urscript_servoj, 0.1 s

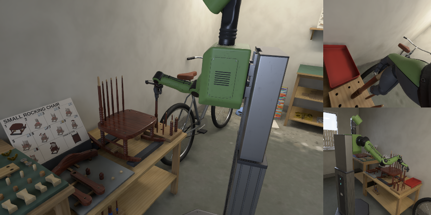R joints 21 39 75 -80 63, 520 -555 255, 2 -7 -100, 30 -95 7, 43, tips 15 18 125, 23 76 125, 6 76 125, -10 40 66. Torso joints 764. Base. Camera 17 917 838, 27 -88 -39, -95 -31 3
servoj([0.3713, 0.6784, 1.3077, -1.4001, 1.1020])
rq_move(141)
set_thumb([0.015, 0.018, 0.125])
set_index([0.023, 0.076, 0.125])
set_middle([0.006, 0.076, 0.125])
set_ring([-0.010, 0.040, 0.066])
set_torso([0.764])
set_base([0.000, 0.000, 0.0000])

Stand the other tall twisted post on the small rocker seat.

servoj([0.3701, 0.6793, 1.3096, -1.4014, 1.1033])
rq_move(155)
set_thumb([0.015, 0.023, 0.124])
set_index([0.023, 0.073, 0.125])
set_middle([0.006, 0.072, 0.125])
